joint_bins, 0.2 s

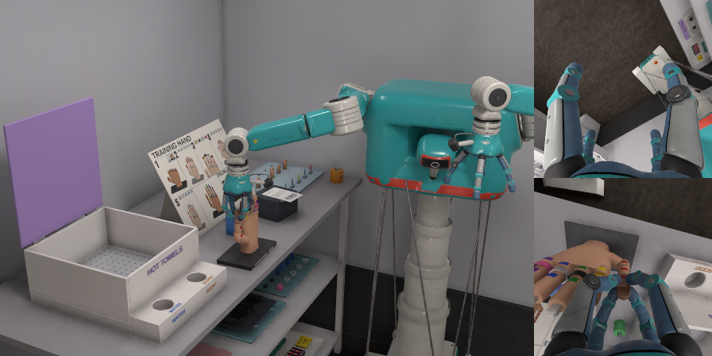R joints 105 6 125 93 81 74 143, 452 -483 151, 0 -1 -100, 79 -61 1, 12, tips 0 -13 123, 13 0 123, 0 13 122, -12 0 123. L joints 103 46 -70 82 -73 102 -30, 488 148 349, 0 0 -100, 0 -100 0, 126, tips 0 73 123, 73 0 123, 0 -73 123, -73 0 123. Torso joints 456. Base. Camera 2021 205 921, -87 -33 -36, -36 93 0

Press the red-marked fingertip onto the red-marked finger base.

122 126 127 127 133 128 128 0 128 128 128 128 128 128 128 128 128 128 128 128 126 128 127 130 127 126 129 255 128 128 128 128 128 128 128 128 128 128 128 128 133 128 128 128
